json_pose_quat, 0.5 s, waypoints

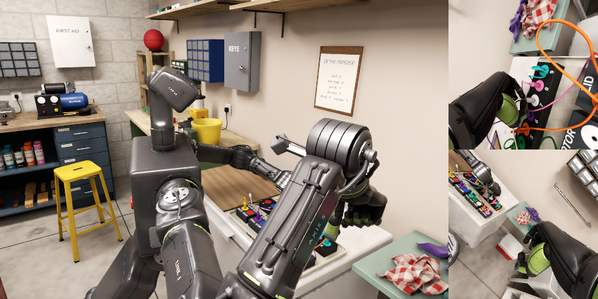R 301 -402 368, 0 0 -100, 87 49 0, 12, tips 18 28 107, 17 66 108, 6 44 74, -10 40 66, -21 39 60. L 523 12 74, 12 34 -93, -95 31 -1, 0, tips 17 -35 106, 19 -53 108, 6 -44 73, -10 -40 65, -21 -40 58. Base. Camera -14 -766 686, 25 91 -34, 97 -26 0
{"right": {"position": [0.301, -0.402, 0.368], "rotation": [0.002, -0.503, -0.864, -0.001], "gripper": 0.012, "thumb": [0.018, 0.028, 0.107], "index": [0.017, 0.066, 0.108], "middle": [0.006, 0.044, 0.074], "ring": [-0.010, 0.040, 0.066], "little": [-0.021, 0.039, 0.060]}, "left": {"position": [0.523, 0.012, 0.074], "rotation": [0.151, -0.579, 0.795, 0.103], "gripper": 0.000, "thumb": [0.017, -0.035, 0.106], "index": [0.019, -0.053, 0.108], "middle": [0.006, -0.044, 0.073], "ring": [-0.010, -0.040, 0.065], "little": [-0.021, -0.040, 0.058]}, "base": [0.000, 0.000, 0.000]}

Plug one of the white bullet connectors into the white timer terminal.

{"right": {"position": [0.300, -0.402, 0.368], "thumb": [0.017, 0.028, 0.106], "index": [0.018, 0.066, 0.108], "middle": [0.006, 0.043, 0.074], "ring": [-0.010, 0.040, 0.065]}, "left": {"position": [0.520, 0.014, 0.049], "rotation": [0.149, -0.578, 0.795, 0.107], "thumb": [0.019, -0.042, 0.102], "index": [0.021, -0.046, 0.104], "middle": [0.007, -0.044, 0.069], "ring": [-0.010, -0.040, 0.061], "little": [-0.021, -0.040, 0.055]}}
